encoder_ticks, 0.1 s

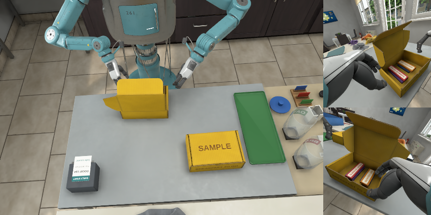R joints 48 43 -61 125 28 -68 82, 459 -82 909, 1 44 -90, 100 -3 0, 55, tips 15 12 124, 21 82 126, 4 82 125. L joints 66 61 -69 110 75 -39 37, 507 169 955, -7 -48 -87, -95 30 -9, 37, tips 15 -17 124, 21 -69 125, 4 -69 125. Torso joints 305. Base. Camera 1286 115 1950, -54 -2 -84, 4 100 -5
2598,2539,1355,3473,2370,1269,2985,55,15,12,124,21,82,126,4,82,125,2800,2739,1262,3302,2902,1603,2472,37,15,-17,124,21,-69,125,4,-69,125,305,0,0,2048

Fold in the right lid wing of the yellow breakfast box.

2586,2679,1413,3477,2516,1424,2920,56,15,11,124,21,83,126,4,83,125,2783,2694,1244,3383,2695,1522,2667,27,15,-25,124,21,-66,125,4,-68,125,304,0,0,2048
